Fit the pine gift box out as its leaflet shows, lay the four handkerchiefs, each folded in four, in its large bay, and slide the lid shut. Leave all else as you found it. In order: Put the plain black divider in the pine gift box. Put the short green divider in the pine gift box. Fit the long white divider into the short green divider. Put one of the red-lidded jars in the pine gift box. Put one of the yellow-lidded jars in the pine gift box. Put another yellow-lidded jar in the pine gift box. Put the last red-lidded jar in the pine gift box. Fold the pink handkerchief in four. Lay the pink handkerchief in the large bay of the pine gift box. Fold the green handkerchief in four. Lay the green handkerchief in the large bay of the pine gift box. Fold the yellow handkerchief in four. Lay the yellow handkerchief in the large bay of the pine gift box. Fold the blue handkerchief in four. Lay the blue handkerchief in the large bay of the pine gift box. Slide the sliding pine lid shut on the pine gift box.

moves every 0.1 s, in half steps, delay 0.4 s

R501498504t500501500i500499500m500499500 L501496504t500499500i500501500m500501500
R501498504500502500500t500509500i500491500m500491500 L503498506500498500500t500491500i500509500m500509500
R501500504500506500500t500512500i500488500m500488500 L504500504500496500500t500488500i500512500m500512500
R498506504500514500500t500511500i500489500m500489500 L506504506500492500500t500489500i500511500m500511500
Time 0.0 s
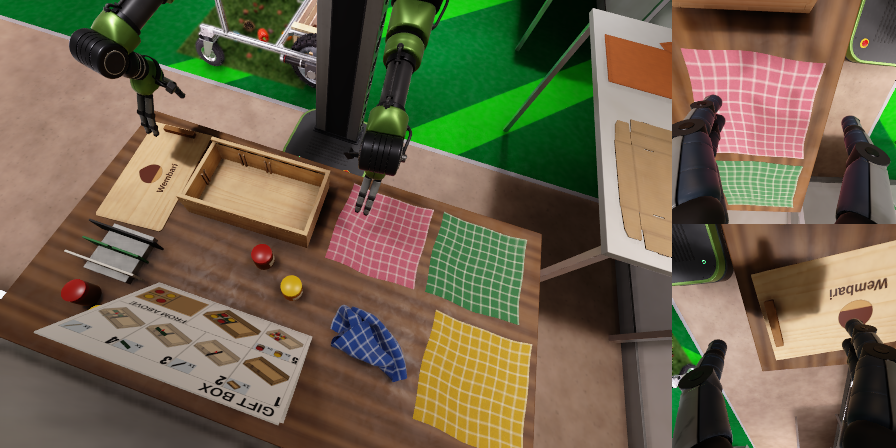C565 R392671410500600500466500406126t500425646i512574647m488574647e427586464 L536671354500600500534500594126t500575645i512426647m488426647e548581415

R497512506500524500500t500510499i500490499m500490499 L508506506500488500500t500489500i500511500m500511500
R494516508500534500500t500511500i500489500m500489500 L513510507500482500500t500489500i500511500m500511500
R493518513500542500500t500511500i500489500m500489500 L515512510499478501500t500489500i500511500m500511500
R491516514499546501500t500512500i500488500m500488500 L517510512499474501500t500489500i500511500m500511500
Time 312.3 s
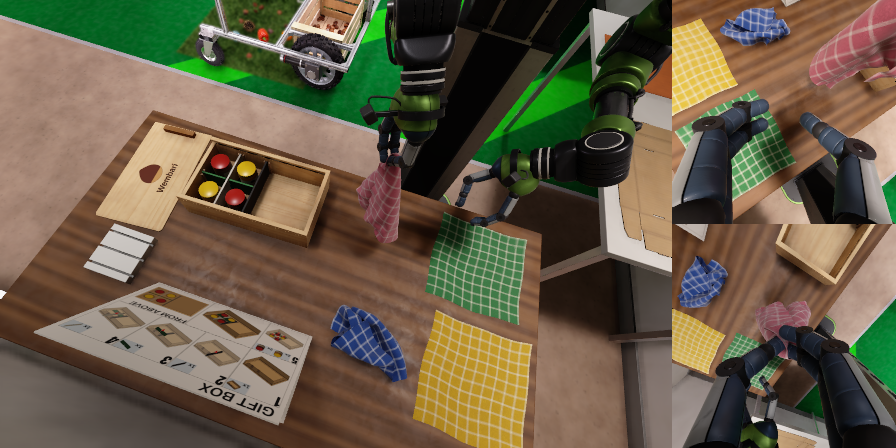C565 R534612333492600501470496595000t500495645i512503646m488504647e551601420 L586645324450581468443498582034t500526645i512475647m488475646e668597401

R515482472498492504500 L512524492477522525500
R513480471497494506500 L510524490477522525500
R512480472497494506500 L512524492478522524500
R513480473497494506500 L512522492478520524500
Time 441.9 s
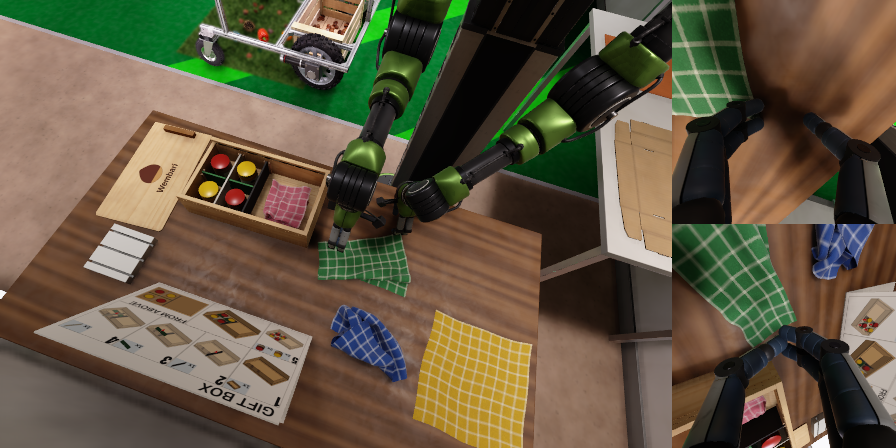C565 R514674314487592464469462413000t500495644i512503646m488503646e547600398 L560699343500600494496506600043t500531645i512470647m488470647e625595361

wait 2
L503500503500498500500t500500501i500502499m500502499
L504498502500496500500t500494499i500506499m500505499
L503492500501492501500t500488497i500510498m500509498
L502484496503488500500t500484495i500513497m500512497
L499474493504482502500t500487496i500511497m500511498
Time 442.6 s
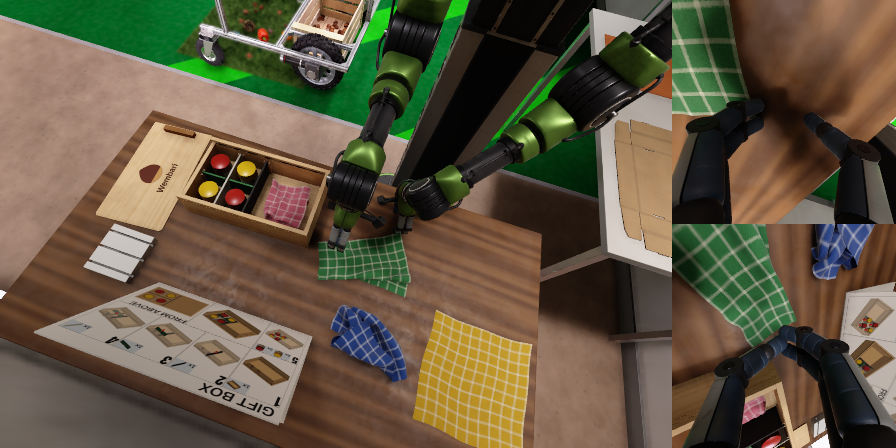C565 R514674314487592464469462413000t500495644i512503646m488503646e547600398 L561699344500600495496505600044t500531645i512470647m488470647e626595361

L500470492504478502500t500507503i500495502m500496502
L500470489504476502500t500511504
L497470489506474500500
L496476487504468502500
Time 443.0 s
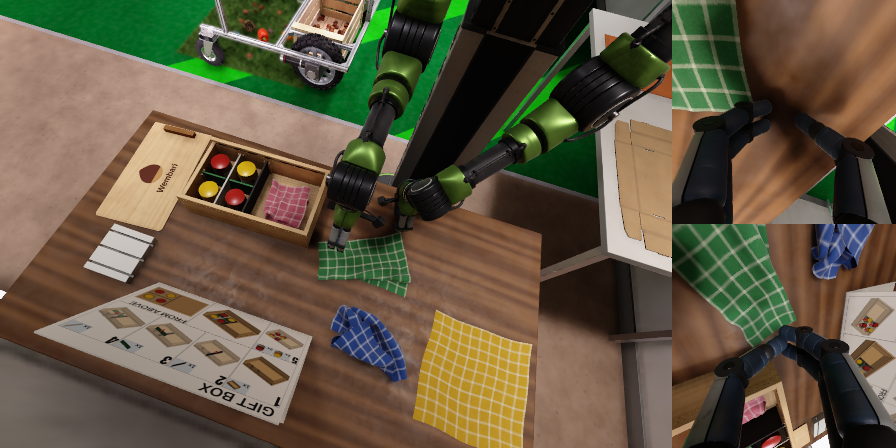C565 R514674314487592464469462413000t500495644i512503646m488503646e547600398 L561697344500600496491504600020t500518642i512481645m488480644e628596362

L497484489503462500500i500499500
L497490489501458501500
L496494490500456500500
L497496491500456500500
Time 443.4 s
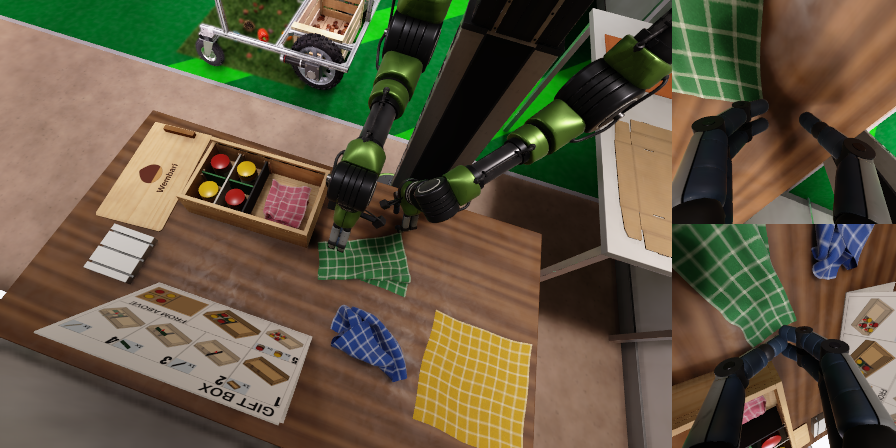C565 R514674314487592464469462413000t500495644i512503646m488503646e547600398 L560693342500600499477501597034t500526645i512475647m488475647e631597362

L496498490500456500500
L497498489499454501500
L497500489500454503500
L497500489499454501500
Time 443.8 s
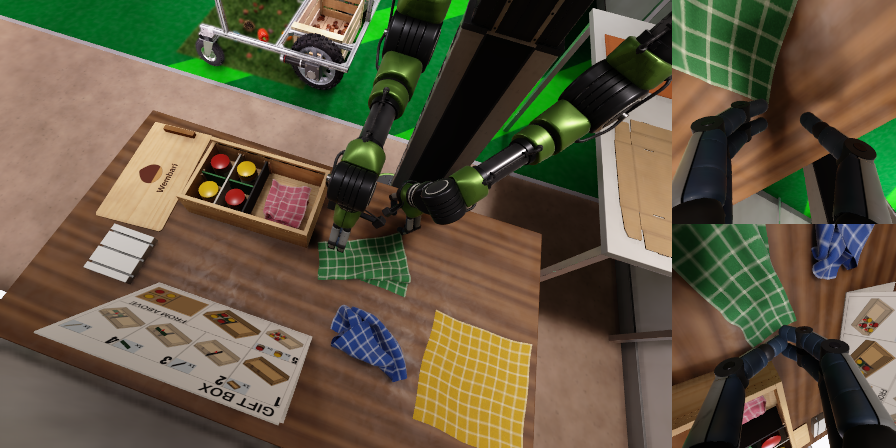C565 R514674314487592464469462413000t500495644i512503646m488503646e547600398 L559691340500600500455500589035t500527645i512474647m488475647e634598363

L495500489500456500500
L495498489500456500500
L496500490500456500500
L496500490499454501500
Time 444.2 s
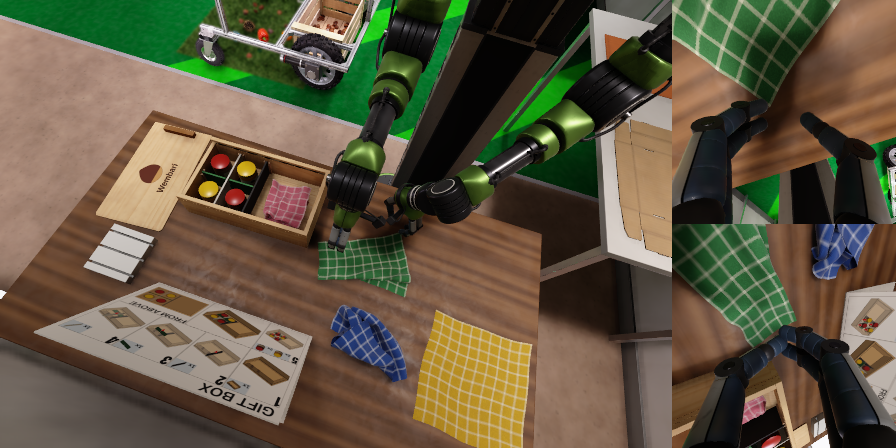C565 R514674314487592464469462413000t500495644i512503646m488503646e547600398 L559691338500600500433500574035t500527645i512474647m488475647e637599365

L495500489499454501500
L495498489499454501500
L496498487499454501500
L497500489499456501500
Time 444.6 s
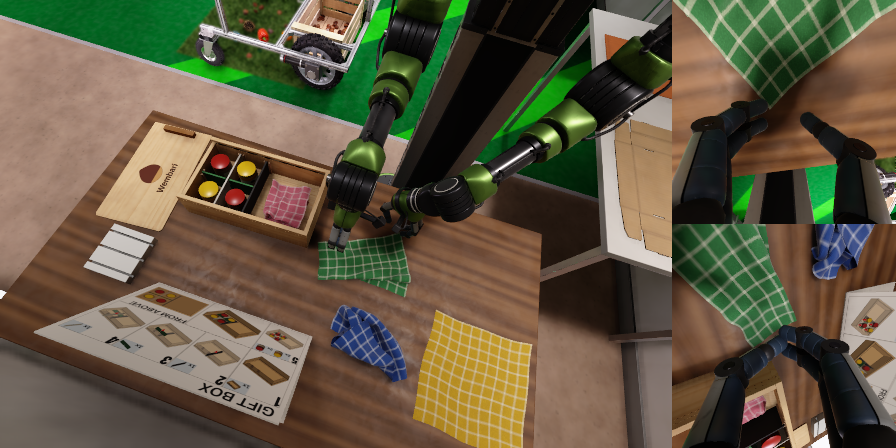C565 R514674314487592464469462413000t500495644i512503646m488503646e547600398 L558691336501600500416500555035t500527645i512474647m488475647e639599366

L496500490499456501500
L495500489499456501500
L495498489500456500500
L496498490500458500500
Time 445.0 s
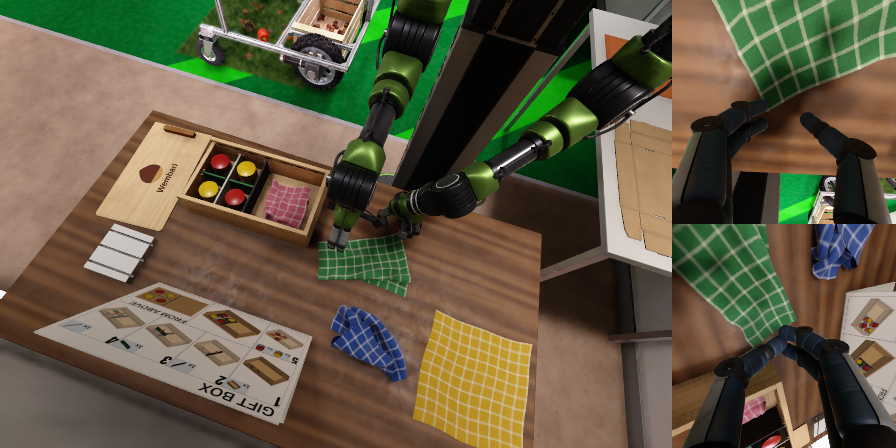C565 R514674314487592464469462413000t500495644i512503646m488503646e547600398 L557691333500600500405500531035t500527645i512474647m488475647e641600367

L496498493500464500500
L497500494499474501500
L500500497499482501500
L501500499
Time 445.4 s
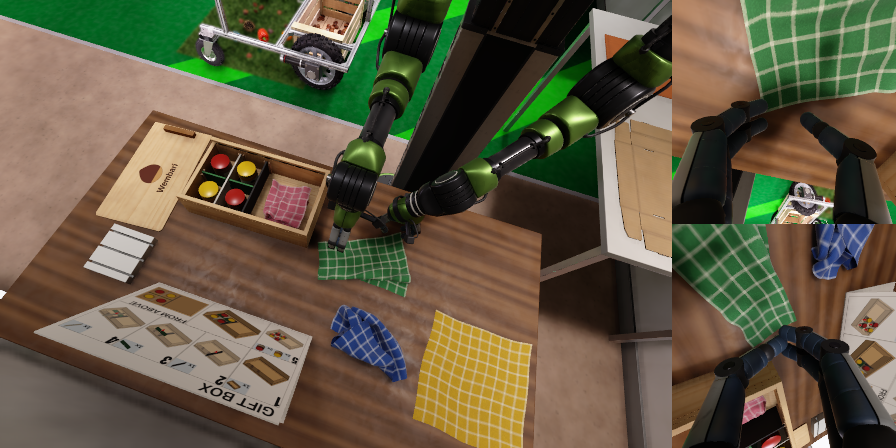C565 R514674314487592464469462413000t500495644i512503646m488503646e547600398 L556691331500600500400500506035t500527645i512474647m488475647e642600368

hold
hold
hold
L501500501
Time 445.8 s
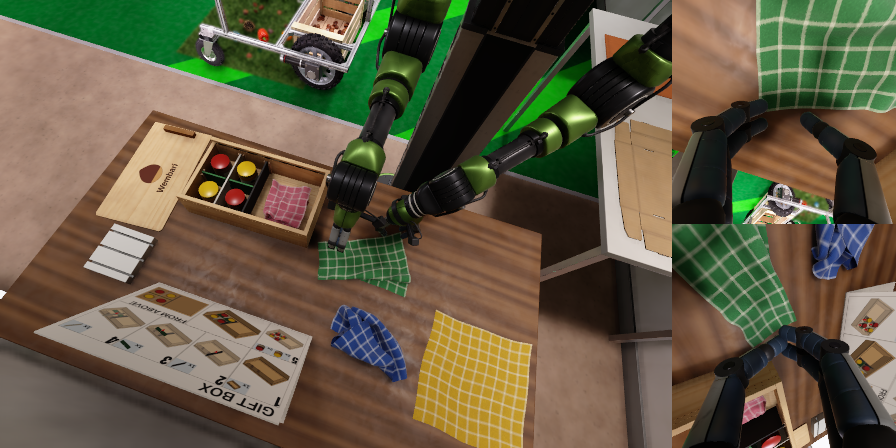C565 R514674314487592464469462413000t500495644i512503646m488503646e547600398 L555691330500600500400500491035t500527645i512474647m488475647e642600369

L501504501
L500508500
L501514499
L500520497500498500500
L503524497
L500524497
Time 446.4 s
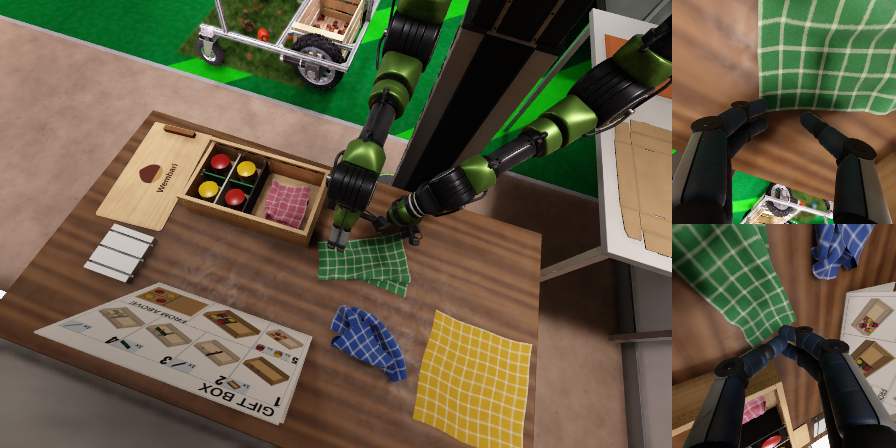C565 R514674314487592464469462413000t500495644i512503646m488503646e547600398 L555692330500600500401500490035t500527645i512474647m488475647e642600369

L501522499
L501516499
hold
L501504501
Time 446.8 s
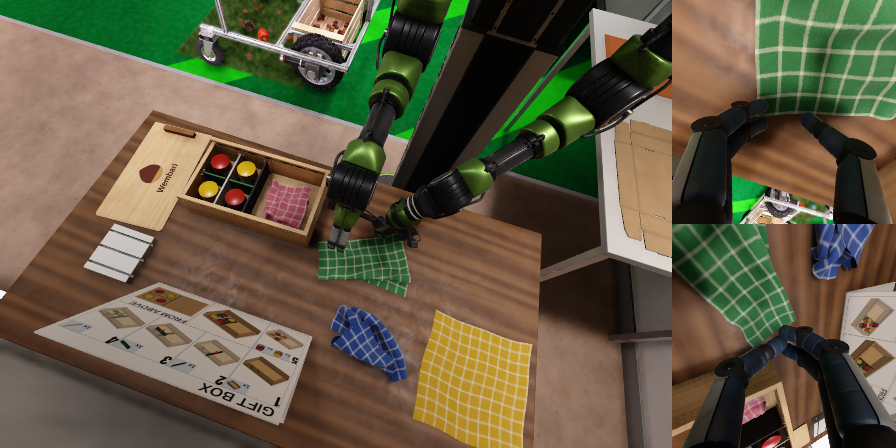C565 R514674314487592464469462413000t500495644i512503646m488503646e547600398 L555695330500600500401500489035t500527646i512474647m488475647e640600368

hold
hold
hold
hold
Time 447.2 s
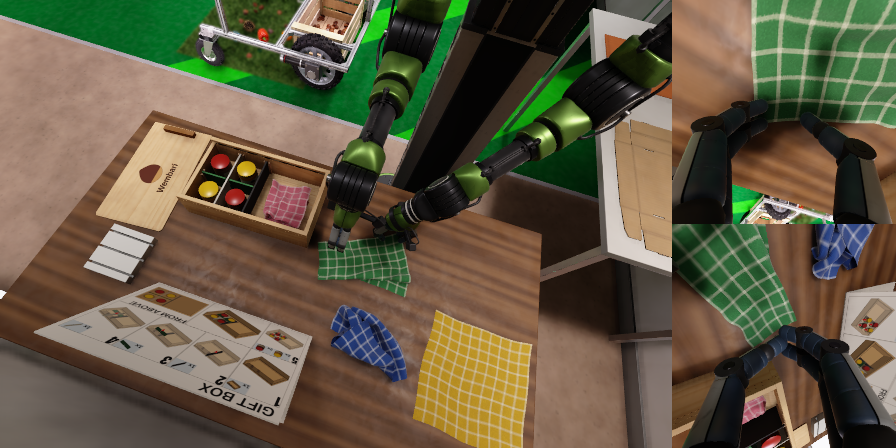C565 R514674314487592464469462413000t500495644i512503646m488503646e547600398 L555698329500600500401500489035t500527646i512474647m488475647e638599367

L501502501
L503506500
L501508501
L501508501
L501508501
hold
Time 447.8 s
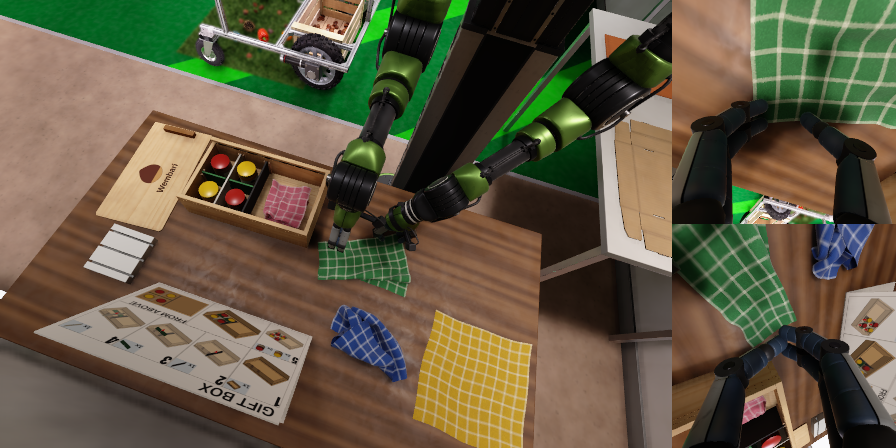C565 R514674314487592464469462413000t500495644i512503646m488503646e547600398 L555698329500600500401500489035t500527646i512474647m488475647e638599366

hold
hold
Lt500501500
hold
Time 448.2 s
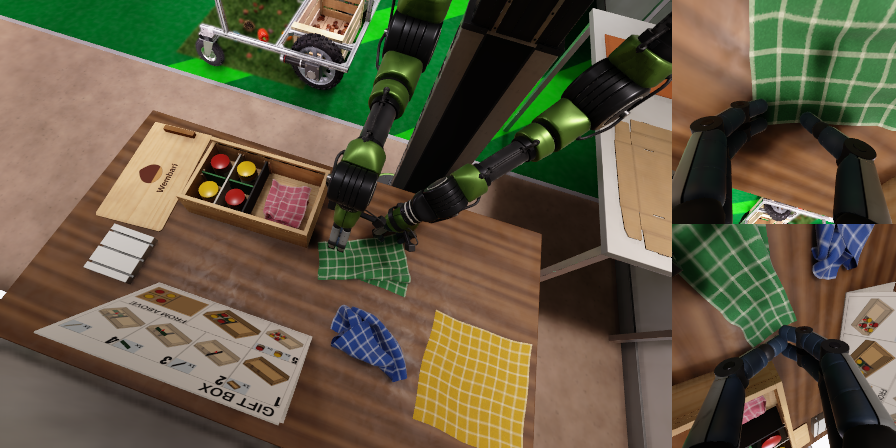C565 R514673314487592464469462413000t500495644i512503646m488503646e547600398 L555699329500600499401500489035t500527645i512474647m488474647e637599366

hold
L504506502t500492500i500509500m500508500
L503504503501500499500t500497500i500503500m500503500
Lt500489497i500509498m500509498
L503504503t500482493i500515495m500515495
Lt500480492i500516495m500516495
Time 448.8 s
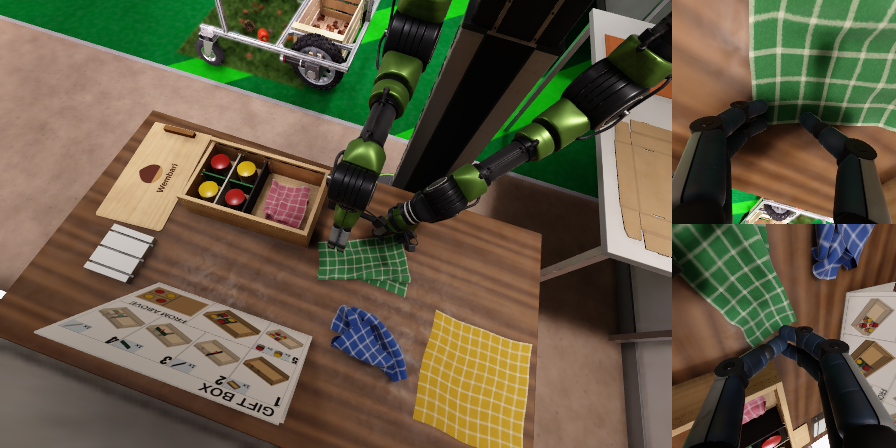C565 R514674314487592464469462413000t500495644i512503646m488503646e547600398 L555699329500600499401500489035t500526645i512474647m488474647e637599366

Li500513496m500513496
Lt500491497i500509498m500509498
hold
Lt500493498i500507498m500507498
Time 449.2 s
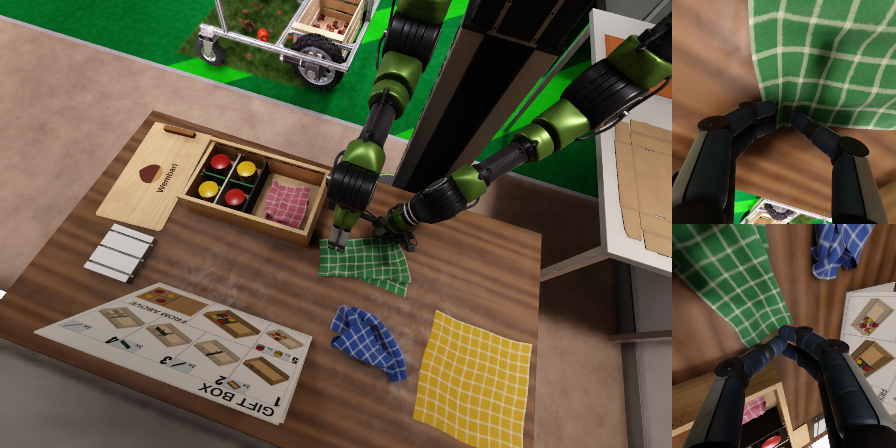C565 R514674314487592464469462413000t500495644i512503646m488503646e547600398 L555700329501600500401501489008t500512641i512486644m488486644e637599366

Lt500494498i500506498m500506498
Lt500494498
L501502501502500496500t500492497i500508497m500508497
L501504501502500493500t500491497i500509497m500509497
L501506501
Lt500491496i500510496m500510496
Lt500490495
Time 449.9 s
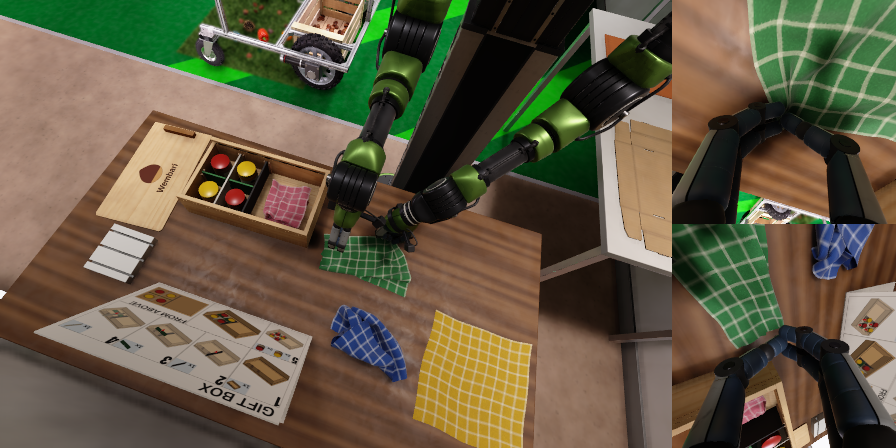C565 R514674314487592464469462413000t500495644i512503646m488503646e547600398 L555700329501600500401501489000t500505640i512492643m488492643e637599366

hold
hold
hold
L503504503
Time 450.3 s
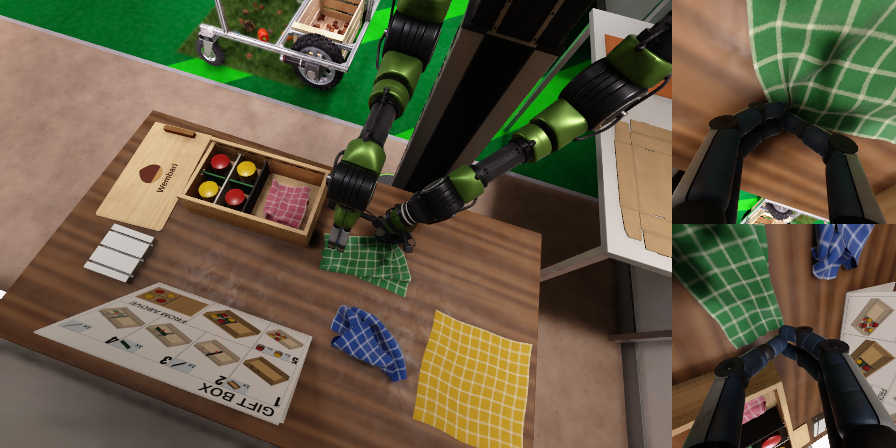C565 R514673314487592464469462413000t500495644i512503646m488503646e547600398 L554700329504600501401504489000t500504641i512492644m488493644e635598365

L503500503
L504492502500502500500
L506482503499502501500
L503474503499504501500
L503466503498504504500m500510496
L501464501i500510496
L504464502500504503500
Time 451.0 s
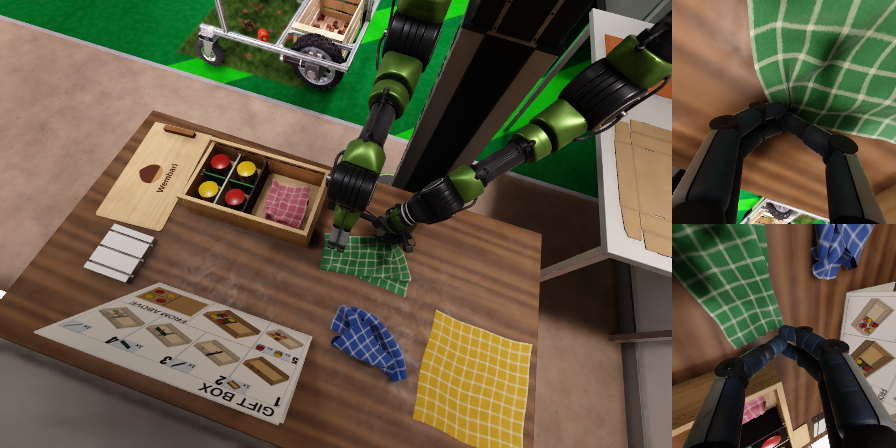C565 R514674314487592464469462413000t500495644i512503646m488503646e547600398 L555700329504600501401504489000t500504641i512492644m488493644e635598365

L501466501500502503500i500511496
L500468500500502503500m500510496
L501476501t500489495
L501484501499502501500
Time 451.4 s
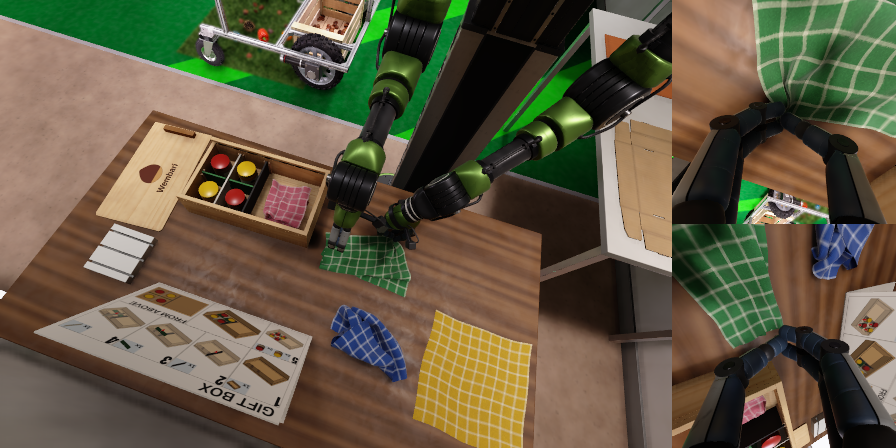C565 R514673314487592464469462413000t500495644i512503646m488503646e547600398 L555694329502600500400502491000t500505641i512493644m488493644e639599367

Lm500511495
Lt500488494i500511495
L501498501
hold
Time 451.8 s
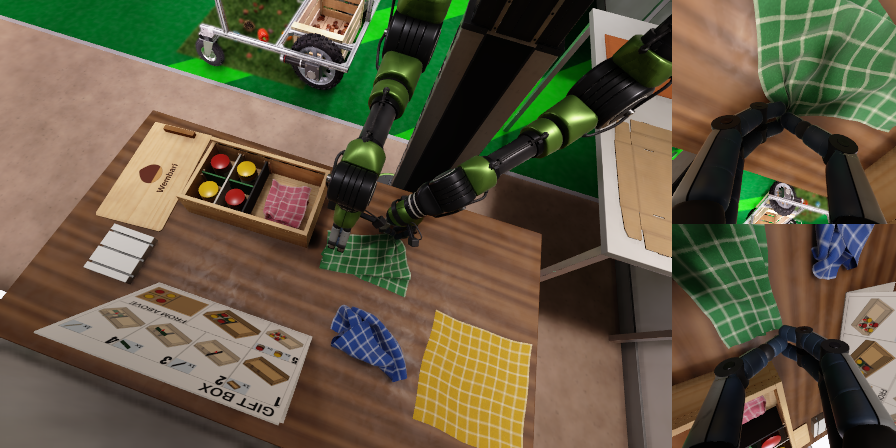C565 R514674314487592464469462413000t500495644i512503646m488503646e547600398 L555690329501600500400501492000t500505641i512493645m488493644e642600368

hold
R503498503499502499500t500499500i500501500m500501500 L501492499
R501496504496502498500t500491502i500509501m500509501 L501486499
R501492507492504497500t500482502i500518501m500518501 L503472494
R501490513489506497500t500481501i500520500m500520500 L502460490499498501500
R501486516486508494500i500515500m500515500 L502446487
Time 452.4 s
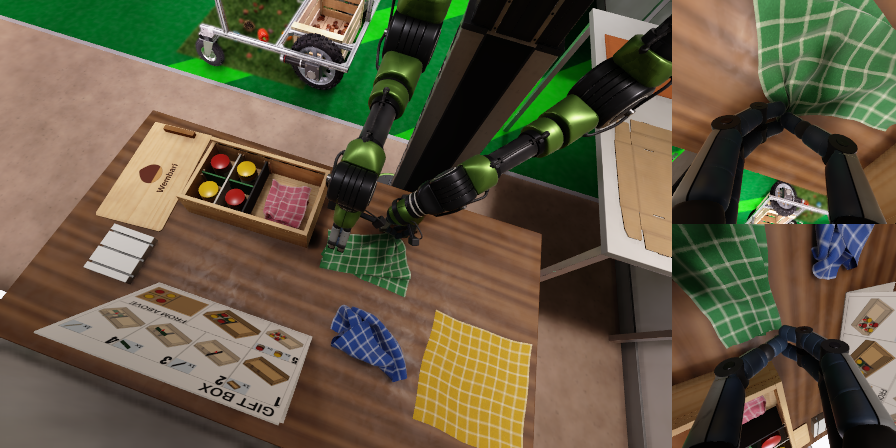C565 R514674314487592464469462413000t500495644i512503646m488503646e547600398 L555689329501600500400501493000t500505641i512493645m488493644e642600368

R501486518483510494500 L502436484497498503500
R498484518480510491500 L502430482497498503500
R500484520479510492500t500499500 L502428482496498501500
R500484520479510492500 L502428482497496500500
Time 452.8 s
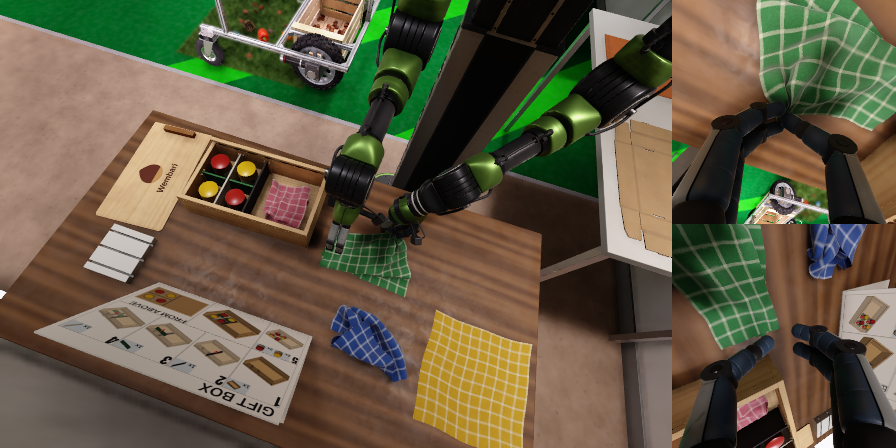C565 R514672315488591460466459416025t500478646i512519647m488520647e548600400 L555684328500600499400500493000t500505641i512493645m488493644e643600369

R502484520479510492500 L502428482497496500500
R504486521479512492500 L502428482
R504486521479512492500 L503426480496498501500
R505484523478510488500 L502424479496498501500
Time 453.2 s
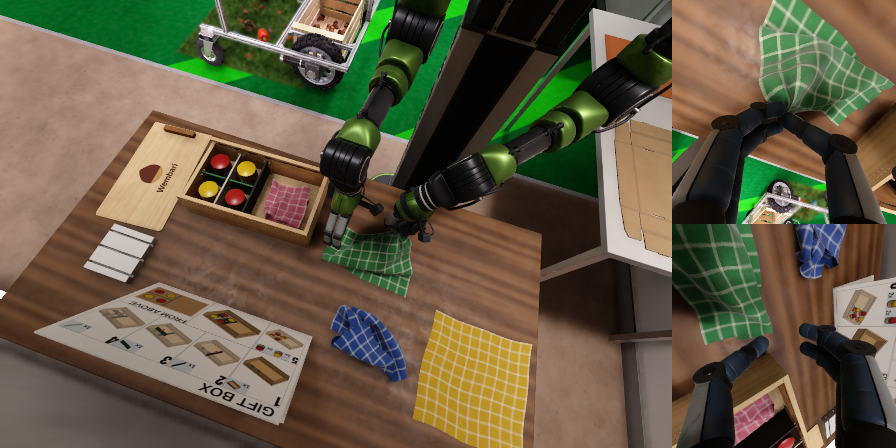C565 R514670318489587451459452423034t500474645i512525647m488525647e550601407 L555673325499600497400499491000t500505641i512493645m488493644e646601370

R506484524476508484500 L502424476494496503500
R506484527476506481500 L501422472
R509486527475506477500 L502420470494496503500
R511486529477506475500 L504420469494494503500
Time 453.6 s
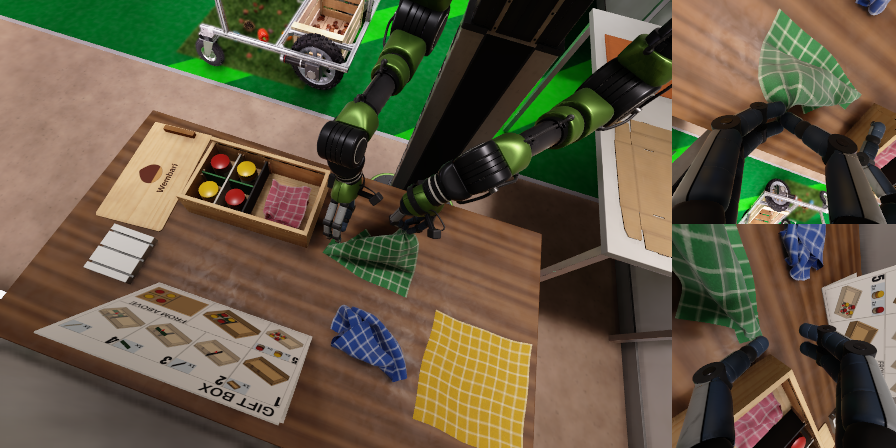C565 R514668321490581442452445432034t500474646i512525647m488525647e553601415 L555661321499600496401498490000t500505641i512493645m488493644e647601370

R512486530475506474500 L504420469494494503500
R515486530474506475500 L504420469494494503500
R515486530474506475500 L504420469494496503500
R516488529474506475500 L504418469494496503500
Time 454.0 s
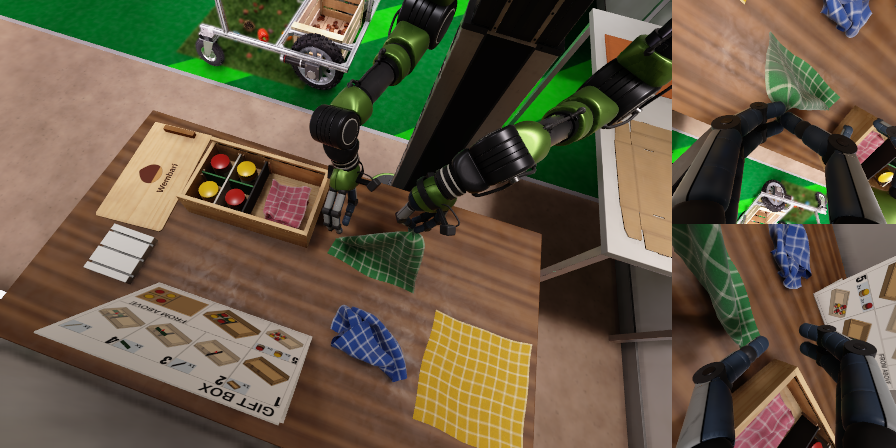C565 R515665324496573432443442441034t500474646i512525647m488525647e558601420 L555648316497600493401496488000t500505641i512493645m488493644e646601369

R518488527475506474500 L502420470494496503500
R519490526477504473500 L502422473496494501500
R519492523480502470500 L503426477496494501500
R521492522480500467500 L503430480496494501500
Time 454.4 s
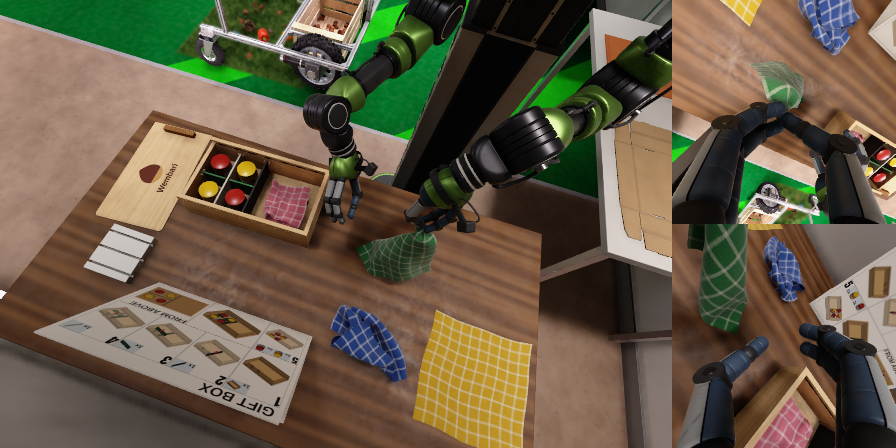C565 R518663329504562422433444452034t500474646i512525647m488525647e563600424 L555635311496599490401494485000t500505641i512493645m488493644e644600368

R521492519481498466500 L503432483494496503500
R522492518481498466500 L502432484494496503500
R522494518481498466500 L503432486494496503500
R524494519481498466500 L503432486496494501500
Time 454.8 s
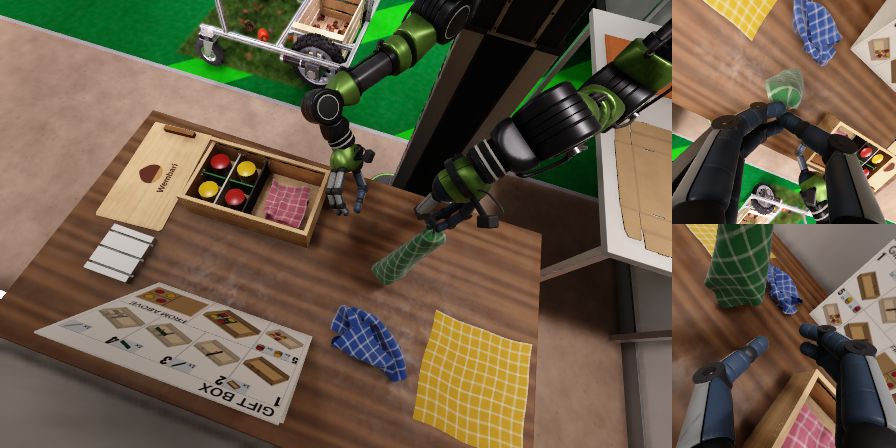C565 R521661333511551414423450461034t500474646i512525647m488525647e566600425 L555623306495599487402492482000t500505641i512493645m488493644e641599365

R522492518481498466500 L505434485496494501500
R522492515482498467500 L503438486496494501500
R521494513485498473500 L502446487
R515496510489498480500 L503460492
